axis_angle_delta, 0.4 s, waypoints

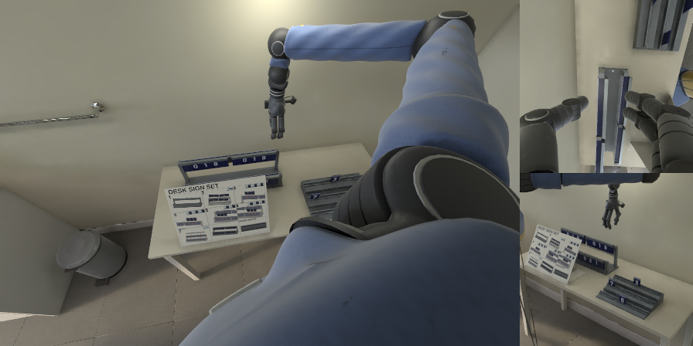R 628 -593 333, 1 1 -100, -85 52 0, 60, tips 0 -42 177, 15 41 178, -15 41 178. Base. Head -41 52. Camera 112 -60 953, 46 -40 -79, -65 -76 0

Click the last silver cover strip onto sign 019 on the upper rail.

done
